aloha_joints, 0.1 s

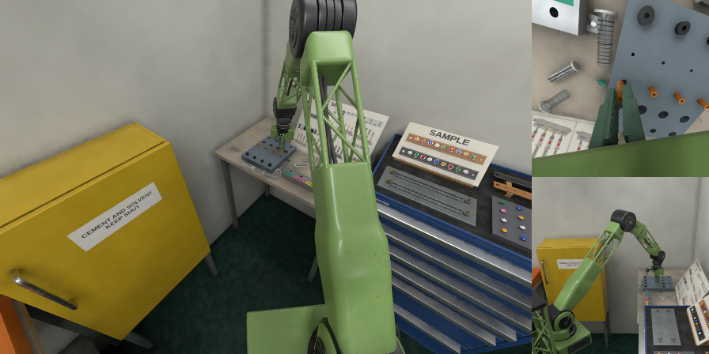R joints -2 45 98 0 37 15, 896 27 74, 0 0 -100, 22 98 0, 8. Torso joints 616. Base. Head -5 44. Camera 22 187 741, 72 -6 -69, -9 -100 0
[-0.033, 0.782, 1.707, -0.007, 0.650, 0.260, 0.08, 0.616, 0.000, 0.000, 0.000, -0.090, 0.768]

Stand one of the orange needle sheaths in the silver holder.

[-0.022, 0.736, 1.799, -0.007, 0.607, 0.249, 0.00, 0.616, 0.000, 0.000, 0.000, -0.091, 0.768]
